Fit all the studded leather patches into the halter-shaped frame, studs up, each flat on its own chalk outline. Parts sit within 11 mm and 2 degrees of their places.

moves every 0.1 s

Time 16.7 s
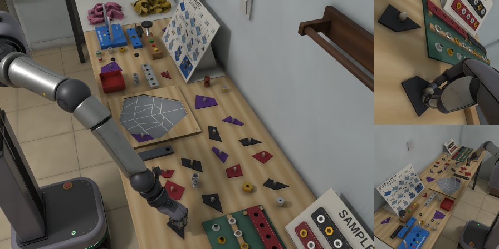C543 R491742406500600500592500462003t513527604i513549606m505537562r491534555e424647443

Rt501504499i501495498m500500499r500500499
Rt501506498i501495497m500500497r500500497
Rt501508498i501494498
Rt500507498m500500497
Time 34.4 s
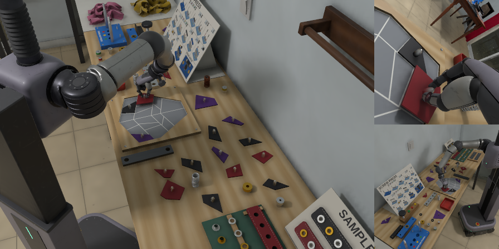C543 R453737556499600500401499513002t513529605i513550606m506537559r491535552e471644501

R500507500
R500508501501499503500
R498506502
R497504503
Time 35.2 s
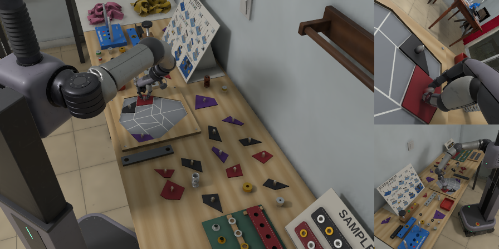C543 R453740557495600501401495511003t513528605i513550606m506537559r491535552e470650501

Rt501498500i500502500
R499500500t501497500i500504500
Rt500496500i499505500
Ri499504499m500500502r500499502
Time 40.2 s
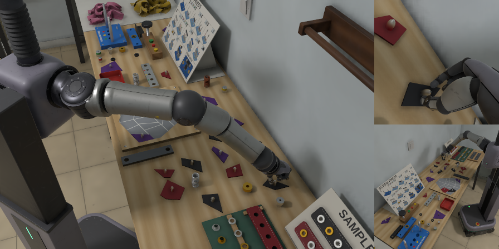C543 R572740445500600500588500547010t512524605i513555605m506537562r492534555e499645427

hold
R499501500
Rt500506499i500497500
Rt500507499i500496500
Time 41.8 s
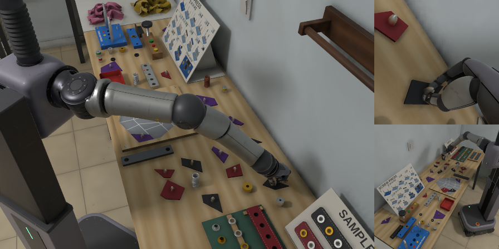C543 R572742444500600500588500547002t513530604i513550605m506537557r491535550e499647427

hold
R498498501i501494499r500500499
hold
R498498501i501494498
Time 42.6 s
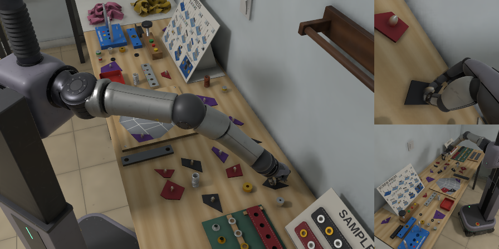C543 R572742445500600500588500547001t513530604i513550605m506537555r492535549e499646427

hold
R498485502
R496471504500501500500t500504499i500495499e500473502
R487461515500505500500m500500501e496455502
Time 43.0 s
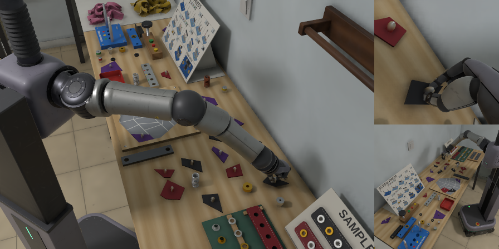C543 R572739445500600500588500547001t513530604i513550605m506537555r492535549e499643426

R475458525500510500500t500503500i500496499r500500501
R460466538500514500500m500500502
R448477549500517500500
R440488559500518500500r500500501
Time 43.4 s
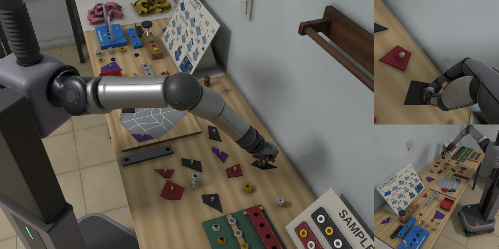C543 R562728455501600500594499535002t512529605i513550606m506537557r492535550e496629424

R437494565500518500500
R435497567500518500500i501497499m500500501
R435498568500518500500
R436498567500519500500r500500501
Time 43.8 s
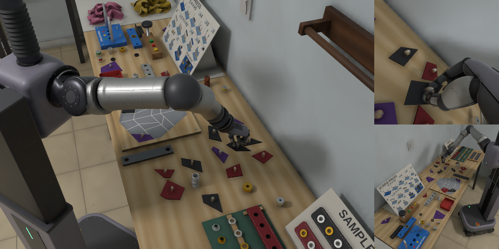C543 R543727475501600500599499516002t512529605i513550606m506537558r491535551e496629424

R436497566500519500500i500497499
R436498567500519500500
R434499568500519500500
R433500569500518501500
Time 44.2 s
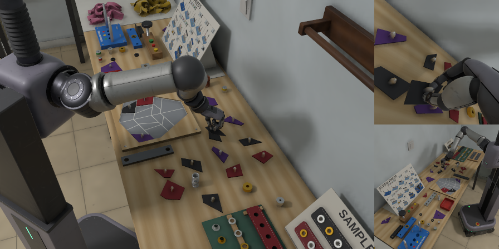C543 R521727498501600500600499492002t512529605i513551605m506537558r491535552e499630443

R433501569500518501500
R433501568501518501500
R433501567501519500500
R433500567501519500500
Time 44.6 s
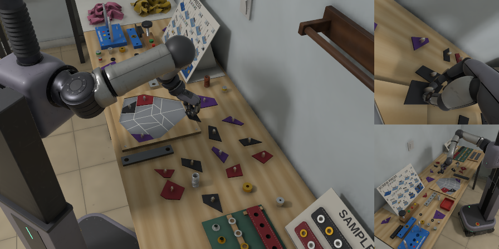C543 R501727519501600500596499473002t512529605i513551605m506537558r491535552e493631471

R433500567500519500500
R433500567500518501500
R433500567500518501500
R437504562501517501500
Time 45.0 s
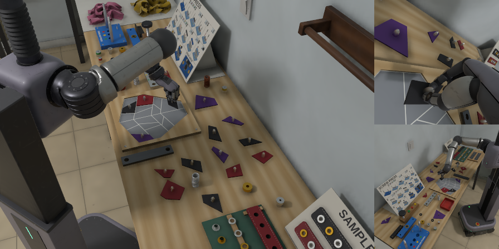C543 R481727540501600499589499454002t512529605i513551605m506537558r491535552e480637492

R443511556501516501500
R457520541501513501500
R473526525501509500500
R487523511
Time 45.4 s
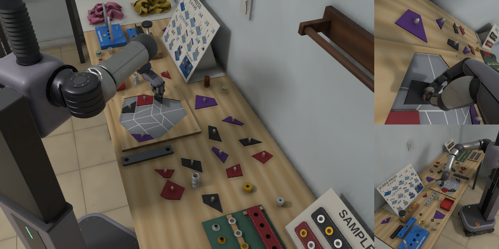C543 R468734553500600500582500442002t512529605i513551605m506537558r491535552e465649505

hold
R499506501
hold
hold
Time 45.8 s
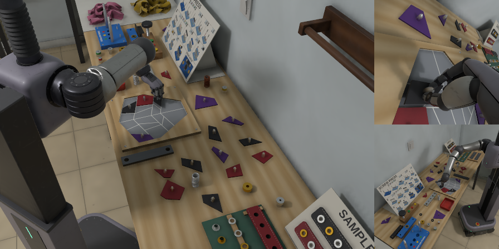C543 R467736554500600500581500442002t512529605i513551605m506537558r491535552e462652506

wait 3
R500499499
hold
hold
R500499499
hold
hold
R499503498501501500500
R498506498
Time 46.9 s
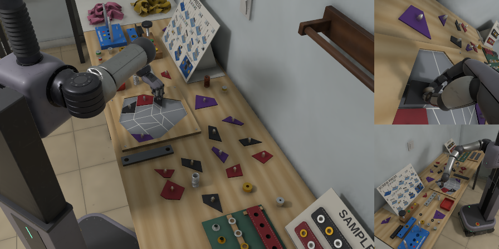C543 R468736553500600501581500441002t512529605i513551605m506537558r491535552e463652506

R498508498501501499500
R498508499
R498506501
R497504502
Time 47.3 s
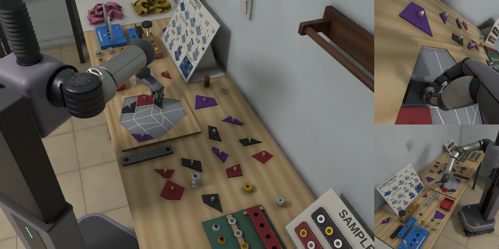C543 R467739553501600501581500441002t512529605i513551605m506537558r491535552e462654506

R497503502
R498502501t501503499i500498499
Rt500501500i500499500
Rt500499500i500501500
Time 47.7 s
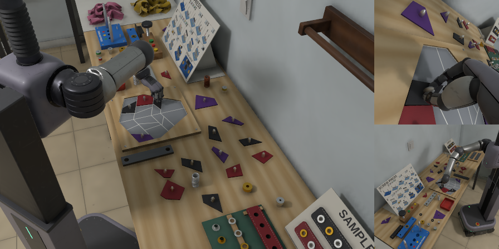C543 R467740554501600501581500441003t512529605i513552606m506537558r491535552e461655506

Rt500497500i500502500
Rt500496500i500503500
Rt500496500i500504500
Rt500496500i499502500m500500501r500499501
Rt500498500m500500502r500499502
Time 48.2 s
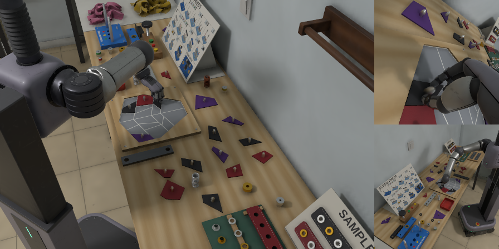C543 R467740554501600501581500441009t512524605i513555606m506537559r492534552e461655506

Ri500499500r500499503
Rm499500502
hold
Rm500500502r500500501
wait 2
R500486499500500501500
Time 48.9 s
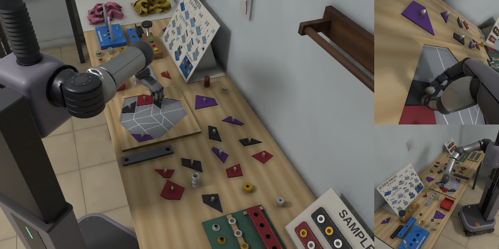C543 R467740554501600501581500441009t512524605i513554606m506537562r492534555e461655506

R502473497499501501500
R511463484
R523463468499502501500
R536472451
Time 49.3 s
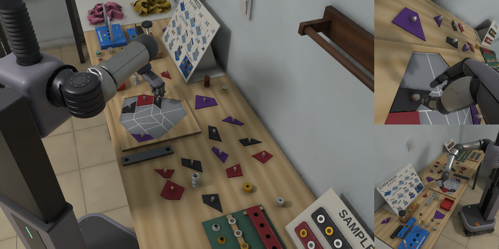C543 R470731550500600501580500440009t512524605i513554606m506537562r492534555e467647503

R545483439500503501500
R550493432500503500500
R551498429500503500500e548481444
R551499428499503500500e543485441
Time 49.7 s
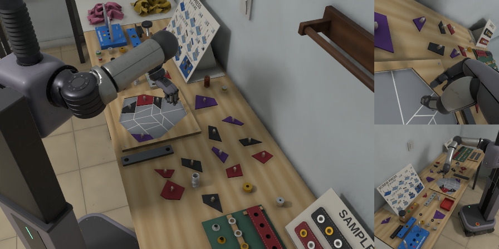C543 R485727531500600501578501438009t512524605i513554606m506537562r492534555e483638489

R551500428499503500500
R551500428499503500500
R551500428499503500500
R551500429500503500500
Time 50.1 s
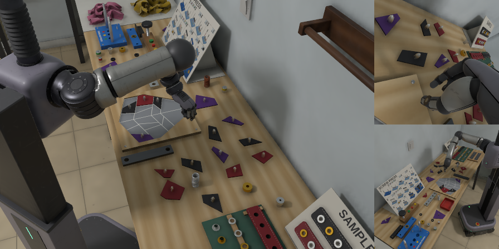C543 R500728512500600501577500436009t512524605i513554606m506537562r492534555e495634469

R551500429500503500500
R551500429500503500500
R551500429499503500500e507506425
R551499429499503500500
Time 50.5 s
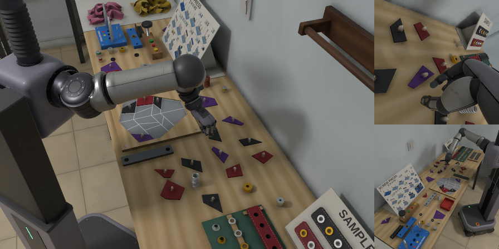C543 R519728487500600501574501433009t512524605i513554606m506537562r492534555e499633447

R550501430499503500500
R546506435500503500500
R540512443
R530518458500502499500
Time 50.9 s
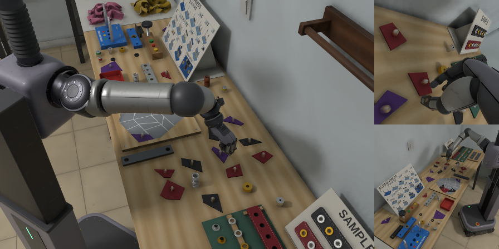C543 R534729466499600501572501431009t512524605i513554606m506537562r492534555e498638426

R520521472
R510517485499501499500
hold
R501503498
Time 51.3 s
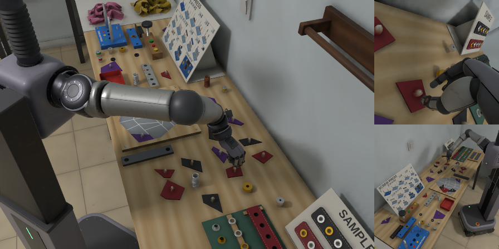C543 R539735459500600500571500430009t512524605i513554606m506537562r492534555e498641424

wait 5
R499499501
hold
hold
hold
R499508501
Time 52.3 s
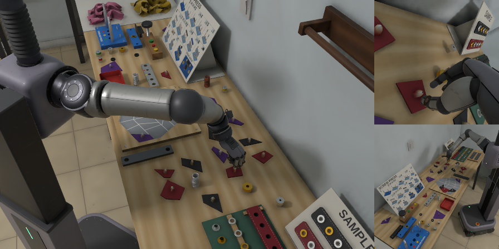C543 R539735459500600500571500430009t512524605i513554606m506537562r492534555e498641424

R500517502
R500521502
R500518502
R499512501
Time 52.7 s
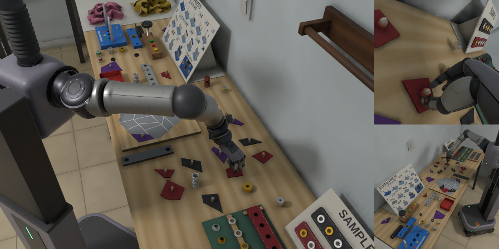C543 R540740459500600500571500430009t512524605i513554606m506537562r492534555e499641430

hold
hold
Rt500506500i500495500
Ri500494500
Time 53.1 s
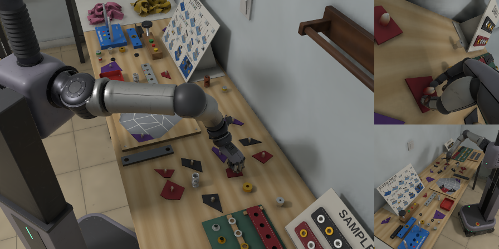C543 R540742459500600500571500430008t512525605i513553606m506537562r492534555e500642431

Rt500506500i500494500
Rt500506500i501494500
Rt501505498i501495498
Rt501508497i501492497m500500498r500500498
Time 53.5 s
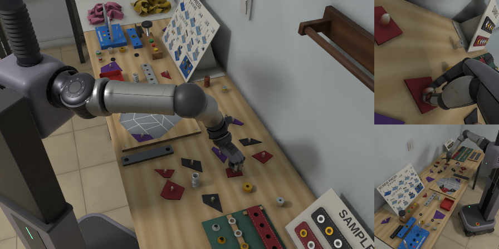C543 R540742459500600500571500430002t512529606i513550606m506537562r492534555e500642431

Rm500500497
Rt501510497i502490497r500500497
Rm500500497
hold
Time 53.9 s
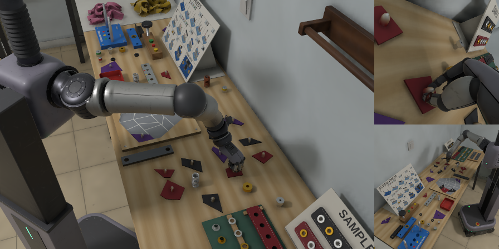C543 R540742459500600500571500430001t512529605i514549606m506537559r492534553e500642431

Rm500500497r500500498
hold
hold
R499486500500499500500t501509498i501492498m500500499r500501498
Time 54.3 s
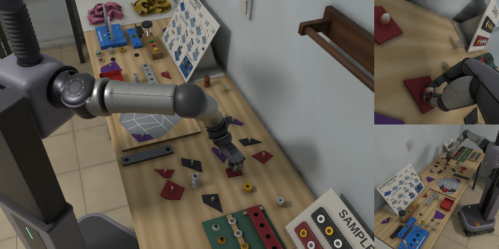C543 R540742459500600500571500430001t512529605i514549606m506537556r492534551e500642431

R498473502500496500500t501508498i500493498r500501499
R491462511500486500500
R482461523500474500500t501507498m500500501e487506457
R471468537500463500500i501493498r500500501e489507467
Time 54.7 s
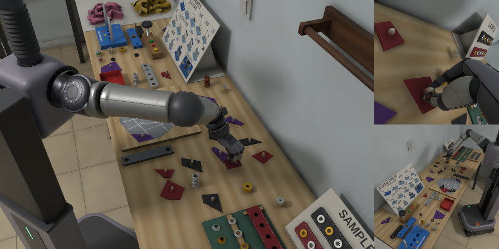C543 R537731463499600500582501442001t512529605i513549606m506537556r492535550e497641422

R462478547500457499500m500500502e494503483
R457488553500454499500r500500501e500494502
R453494554500453500500t501506499r500500501e503488512
R450498554500453500500e505486519
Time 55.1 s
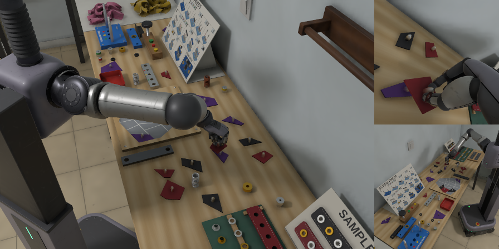C543 R524727479500600500599500488002t512529605i513549606m506537557r492535551e496640419

R448499552500453500500
R446500550500453500500i501494498m500500501
R445499548500453501500
R443500546500453501500
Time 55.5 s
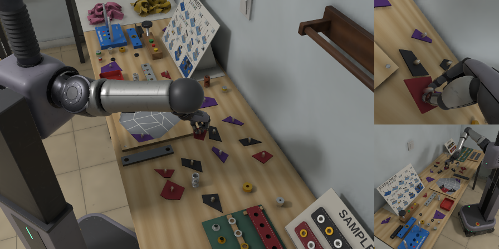C543 R508727494501600500593500537002t512529605i513549606m506537558r492535551e498635428

R442500545500453501500e504490532
R441500543501453501500
R439499541501453501500
R438499539501453500500
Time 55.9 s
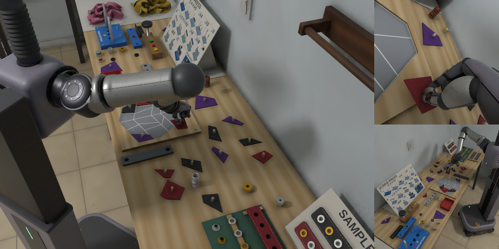C543 R490727507500600500563500578002t513529605i513549606m506537558r492535551e499632439

R437499537500453500500
R436500535500453500500e496493545
R435500533500453501500e493494546
R434500531500453501500e491495547
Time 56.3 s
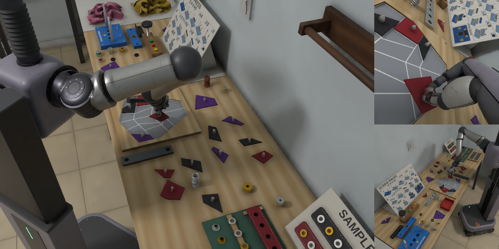C543 R472727517500600500523500597002t513529605i513549606m506537558r492535551e498629453

R434499529500453501500
R433499527500453500500
R433500525500454500500
R438507521500457500500
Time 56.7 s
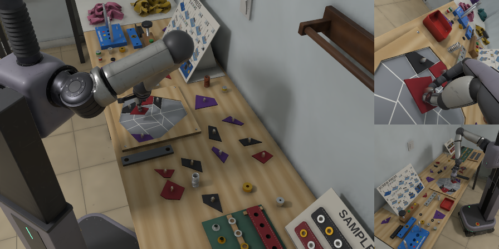C543 R449727527501600500467501594002t513529605i513549606m506537558r492535551e493626469

R447515516500461501500
R463523510500472501500
R479526505501482501500
R491520502
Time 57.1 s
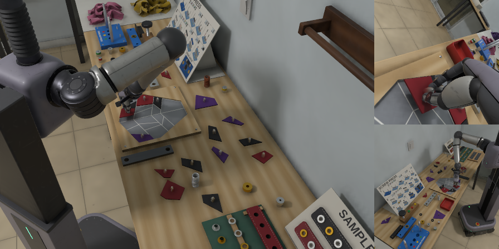C543 R438734530500600500440500580002t513529605i513549606m506537558r492535551e488631481

hold
R499504500500499500500
hold
hold
